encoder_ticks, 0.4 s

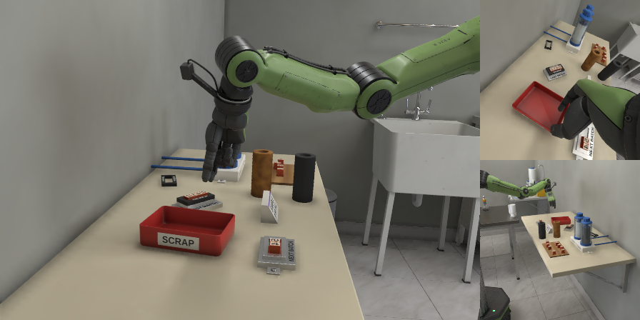R joints 53 39 47 -108 126, 529 -589 157, 35 -6 -93, -86 -43 -29, 18, tips 15 24 124, 15 70 125, 7 44 74, -10 40 66. Torso joints 761. Base. Camera 1123 -120 376, -80 -54 -24, -57 82 4
2649,2494,2584,814,3479,18,15,24,124,15,70,125,7,44,74,-10,40,66,761,0,0,2048

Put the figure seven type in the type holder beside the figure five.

2648,2497,2584,815,3477,18,15,24,124,16,70,125,7,44,74,-10,40,65,761,-5,0,1932
